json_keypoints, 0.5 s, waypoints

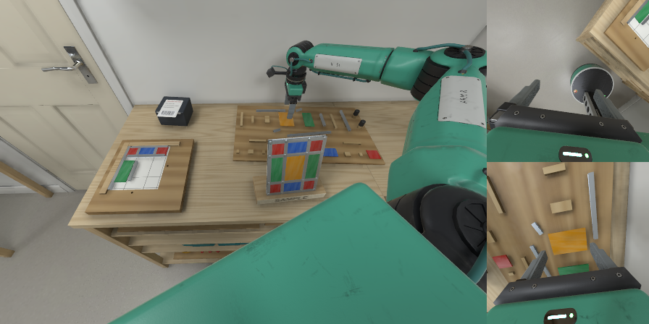R 609 -509 75, 0 0 -100, 87 -49 0, 87. L 384 401 274, 0 0 -100, 0 -100 0, 110. Base. Head -28 52. Camera 121 -35 547, 54 -29 -79, -47 -88 0
{"right": {"points": [609.4, -508.7, 194.6, 562.5, -482.7, 74.7, 655.2, -535.4, 74.5]}, "left": {"points": [384.1, 401.1, 394.0, 383.8, 336.0, 274.1, 383.8, 466.0, 274.0]}, "base": [0.0, 0.0, 0.000], "head": [-0.489, 0.904]}

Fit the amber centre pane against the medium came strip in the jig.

{"right": {"points": [608.4, -509.8, 160.0, 557.1, -479.7, 39.8, 660.7, -539.8, 40.2]}, "left": {"points": [383.8, 401.2, 394.1, 383.6, 336.1, 274.2, 383.6, 466.1, 274.0]}}
